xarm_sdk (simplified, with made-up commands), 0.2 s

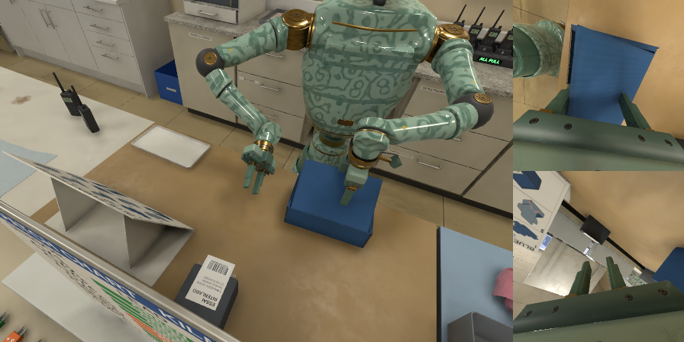R 536 -297 119, 96 -8 -26, -15 66 -73, 29. L 500 -17 132, -3 0 -100, 98 -19 -3, 78. Base. Camera 1043 -217 717, -69 -9 -72, -17 98 4
right.set_servo_cartesian([536.3, -296.6, 118.6, -109.5, 38.8, -107.1])
right.set_gripper_position(220)
left.set_servo_cartesian([500.4, -17.4, 132.2, -178.3, 0.5, 79.0])
left.set_gripper_position(605)
base.move(0.0, 0.0, 0.0)

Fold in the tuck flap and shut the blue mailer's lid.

right.set_servo_cartesian([586.4, -316.8, 116.1, -107.5, 26.9, -100.0])
left.set_servo_cartesian([492.4, -14.8, 120.7, -180.4, 0.5, 79.0])
left.set_gripper_position(595)
